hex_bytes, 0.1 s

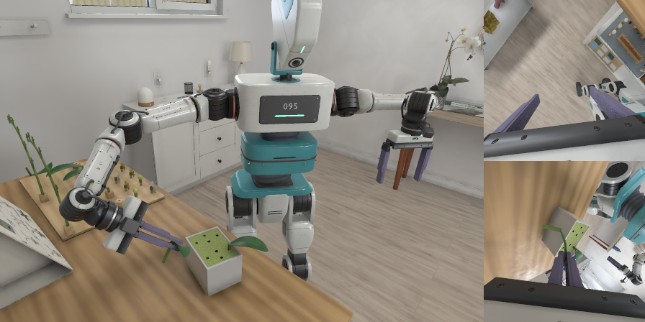R -161 552 642, 77 60 21, 36 -69 63, 7. L 541 495 924, 0 100 0, -99 0 -15, 128. Base. Camera 713, 1 43 90, 100 -2 0

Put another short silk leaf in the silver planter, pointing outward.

76D83F82B7306DB960FFF800800800800800800000800800800
